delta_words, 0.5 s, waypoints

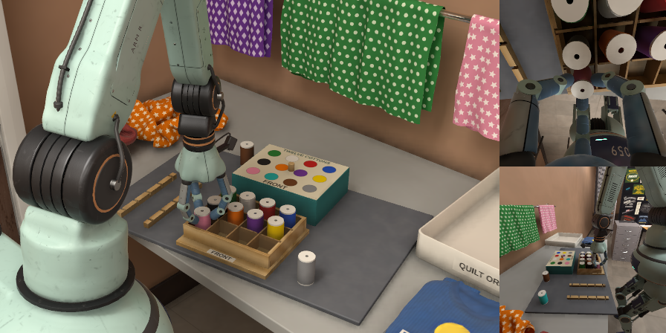R -93 750 1114, 1 100 1, 37 0 -93, 28, tips 0 -22 146, 18 10 146, -20 11 146. Base. Camera 1603, 0 50 86, 100 0 0

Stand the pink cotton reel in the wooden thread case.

R right 0 open 13t500495500i505503500m495503500 B499500500
